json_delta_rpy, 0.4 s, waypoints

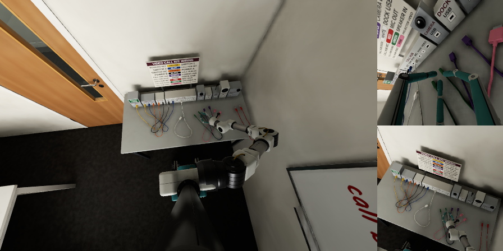R 580 -217 37, 74 46 -50, -42 -26 -87, 18, tips 0 -16 199, 13 8 199, -14 8 199. Base. Camera 32 -18 1203, 36 -4 -93, -13 -99 -1

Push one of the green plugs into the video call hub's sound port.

{"arm": {"position": {"x": 20.7, "y": 10.9, "z": -18.9}, "rotation": {"roll": -0.3, "pitch": 0.1, "yaw": 0.2}, "grip": 0.13, "thumb": {"thumb_x": 0.0, "thumb_y": -1.9, "thumb_z": 0.7}, "index": {"index_x": 1.7, "index_y": 0.8, "index_z": 0.7}, "middle": {"middle_x": -1.7, "middle_y": 1.1, "middle_z": 0.9}}, "base": {"forward": 0.1, "left": 0.0, "turn_left": 0.0}}
